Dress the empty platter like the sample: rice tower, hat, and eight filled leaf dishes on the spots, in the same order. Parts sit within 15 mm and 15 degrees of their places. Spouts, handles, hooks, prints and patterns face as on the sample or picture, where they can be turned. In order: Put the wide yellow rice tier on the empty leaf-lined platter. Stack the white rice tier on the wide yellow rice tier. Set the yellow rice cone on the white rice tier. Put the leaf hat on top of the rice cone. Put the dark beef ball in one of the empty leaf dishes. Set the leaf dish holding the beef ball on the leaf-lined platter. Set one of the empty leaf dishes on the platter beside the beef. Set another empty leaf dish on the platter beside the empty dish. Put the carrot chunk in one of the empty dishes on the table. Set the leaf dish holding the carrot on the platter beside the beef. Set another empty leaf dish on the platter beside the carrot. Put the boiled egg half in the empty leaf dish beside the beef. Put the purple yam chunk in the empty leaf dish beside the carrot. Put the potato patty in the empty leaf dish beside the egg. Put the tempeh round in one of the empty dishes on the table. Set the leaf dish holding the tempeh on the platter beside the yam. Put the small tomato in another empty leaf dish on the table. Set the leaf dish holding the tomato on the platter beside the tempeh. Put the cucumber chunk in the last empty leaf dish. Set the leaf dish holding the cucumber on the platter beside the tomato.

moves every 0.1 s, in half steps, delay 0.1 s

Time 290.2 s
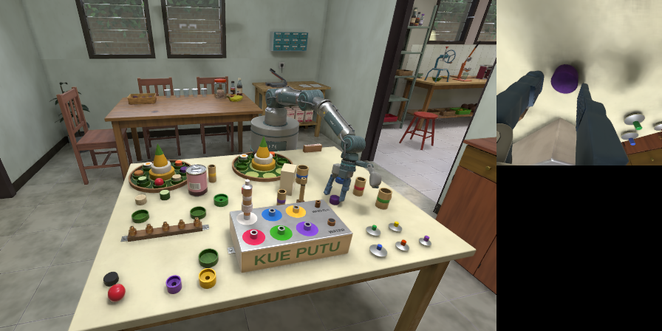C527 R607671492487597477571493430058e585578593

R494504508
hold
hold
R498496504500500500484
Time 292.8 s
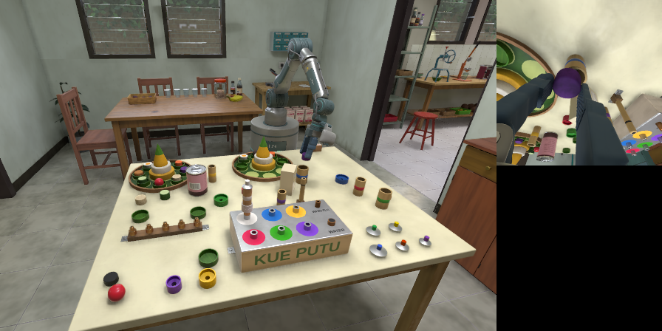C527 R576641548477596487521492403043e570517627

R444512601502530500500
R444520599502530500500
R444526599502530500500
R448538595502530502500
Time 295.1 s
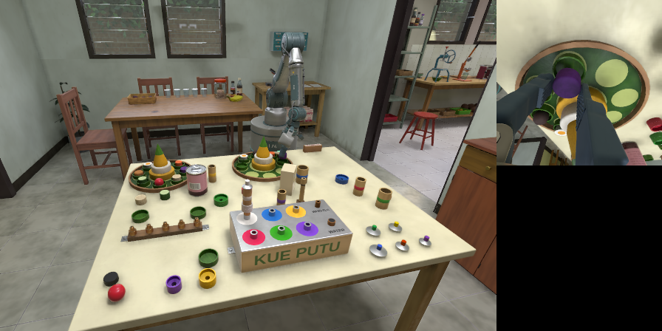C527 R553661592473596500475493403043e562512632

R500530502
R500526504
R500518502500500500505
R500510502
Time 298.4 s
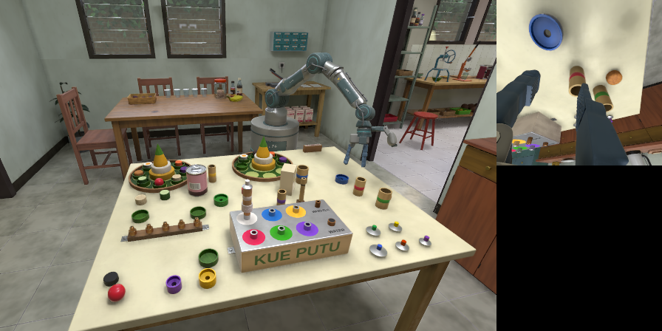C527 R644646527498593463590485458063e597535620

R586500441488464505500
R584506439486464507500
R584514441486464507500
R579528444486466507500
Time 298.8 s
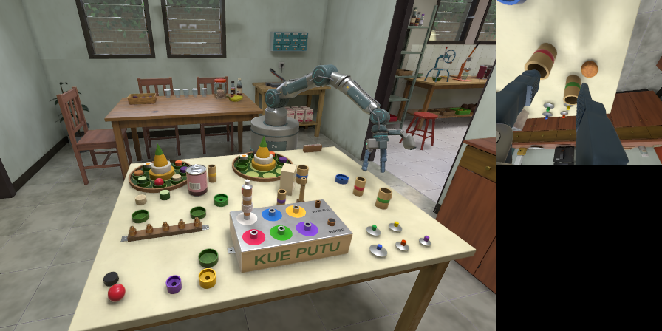C527 R662647514503590456598489484063e605549615

R569544450488472507500
R546560467490480505500
R523568483494490502500
R506552494496496500500
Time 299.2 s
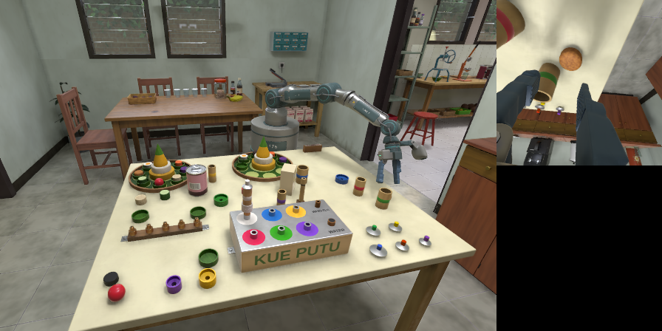C527 R675658505507587451600494503063e613572610

R498534500
R498514502
R496504504
hold
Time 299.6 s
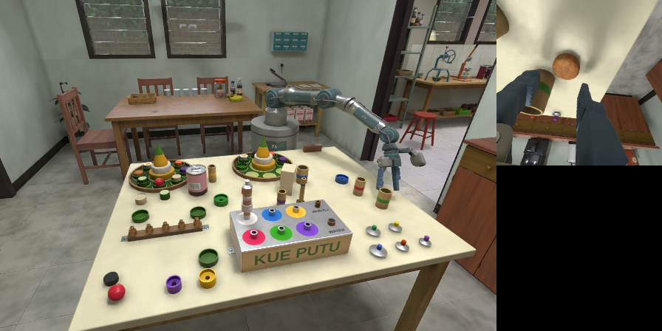C527 R675665505508586450600493504063e614579609

hold
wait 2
R496496504
R494494506
hold
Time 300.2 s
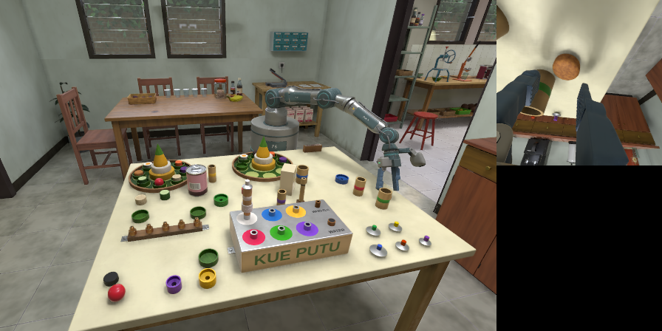C527 R675665505508586450600493504063e614578609

hold
hold
R498506502
R500516502
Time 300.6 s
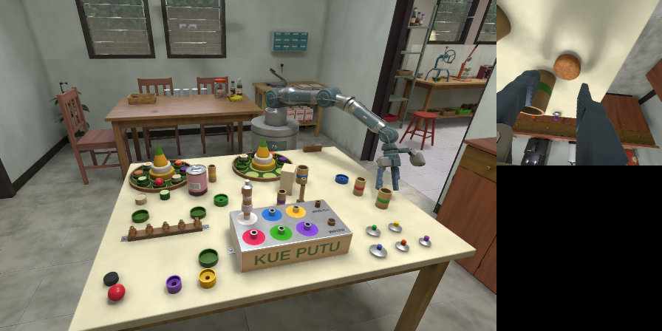C527 R675665505508586450600493504063e614578609

R500528502
R498532502500500498500
R494526504
R490516503
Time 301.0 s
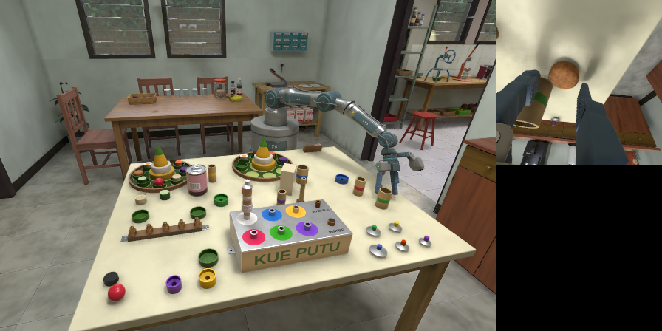C527 R675672505508587450600493503063e614583608

R492506504500500500500
R494500504
hold
R498496504500500500482
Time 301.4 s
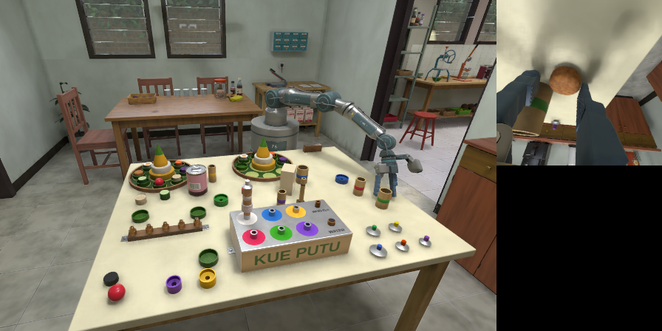C527 R674673505508587451600493503063e614583608

hold
hold
hold
hold
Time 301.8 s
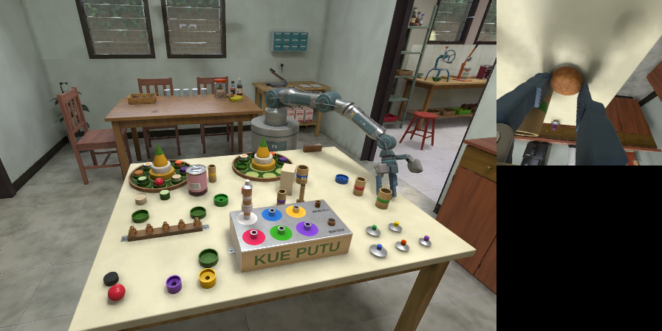C527 R674673505508587451600493503047e614584608

hold
R496484504
R496470504
R494444506
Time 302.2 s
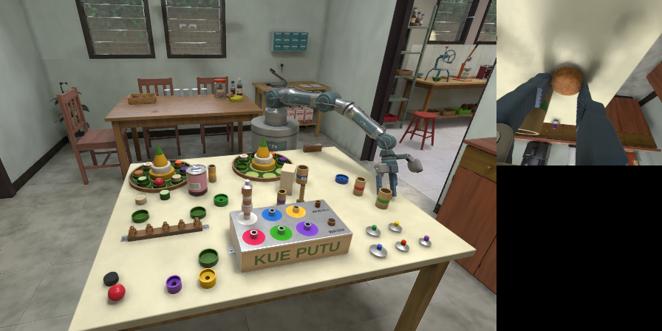C527 R674672505508587451600493503046e614583608

R487426509
R473406514500496500500
R455404521500494500500
R434412530500492500500
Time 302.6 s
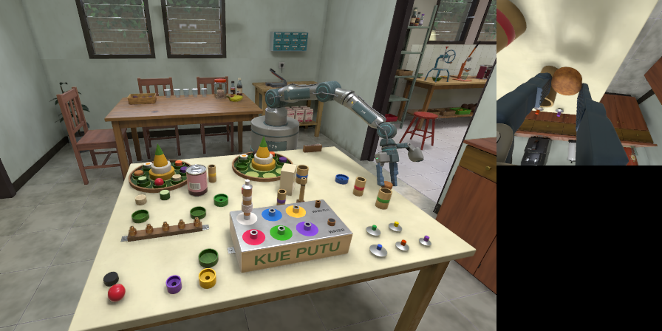C527 R671656506509586451600493505046e611570610

R422426538502490500500
R414438541502490500500
R409444543500490500500
R405452545500488500500
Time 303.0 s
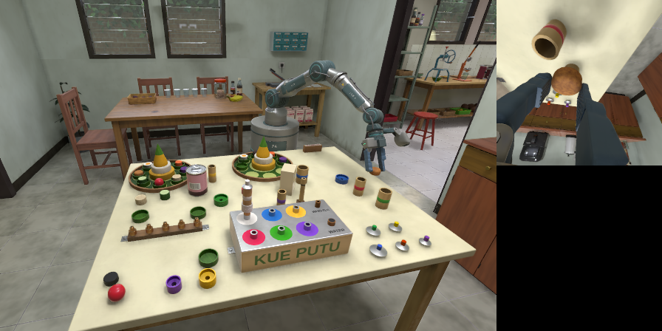C527 R655642513513586451599492512046e601544615

R401456544502488502500
R401462544502488502500
R401466546502488500500
R401468546502488500500
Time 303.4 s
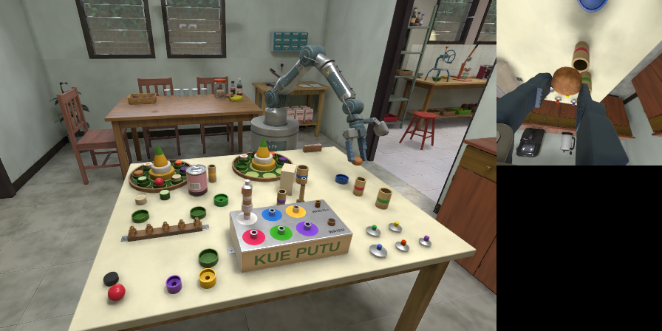C527 R633633524518586453597492522046e584523625

R399470546502488502500
R399474546502488502500
R399476548502488500500
R399476546500488500500
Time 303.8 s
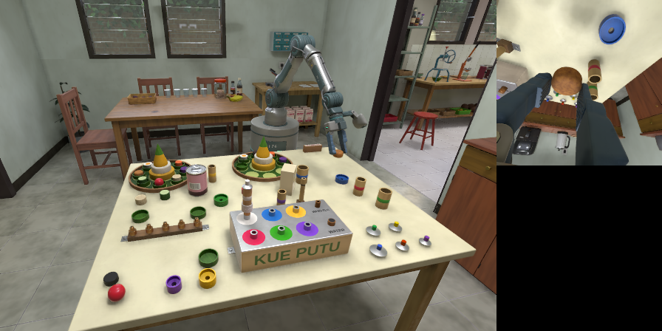C527 R612627533522586455595492531046e572512634

R397478548500488502500
R397482548502486502500
R397484548502486500500
R397486546500486500500
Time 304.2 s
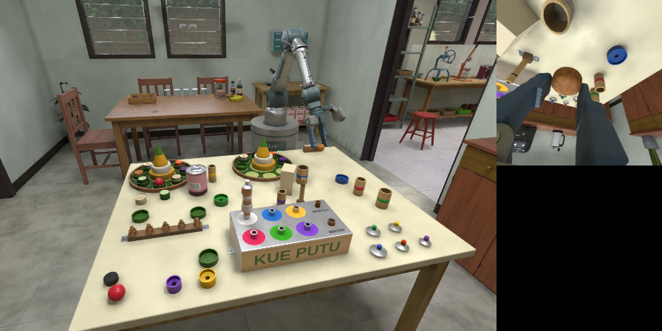C527 R594624542526586457592492539046e563507640

R397488548500486502500
R397490548502486502500
R397492548502488502500
R397496548502488502500
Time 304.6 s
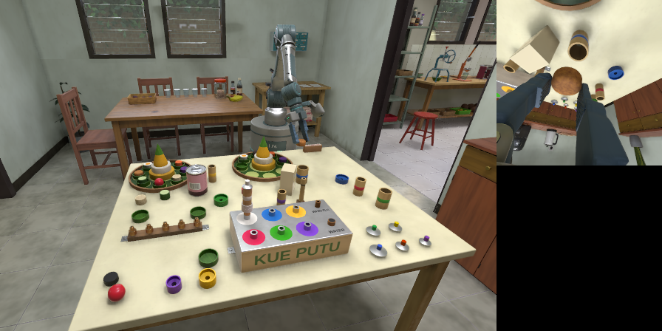C527 R573622551530586459588492547046e554502648

R397500548502486502500
R397502548500486502500
R397504548500486502500
R399508548502488502500
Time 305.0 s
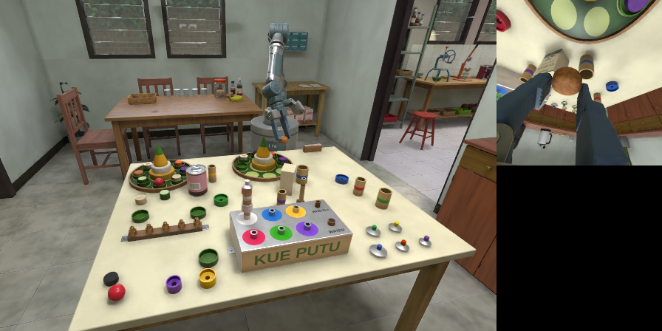C527 R552622561534586462583492555046e546501653

R399512548502488502500
R399520548502486502500
R399524548502486502500
R401532546502488502500
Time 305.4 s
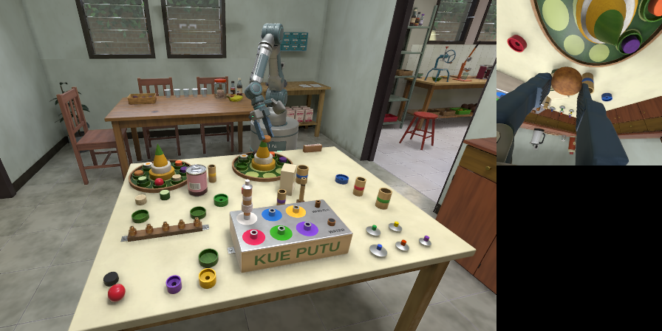C527 R531624570537586465577492563046e537501655

R405540547502488502500
R411554543502488502500
R418564539502488502500
R430580534502492502500
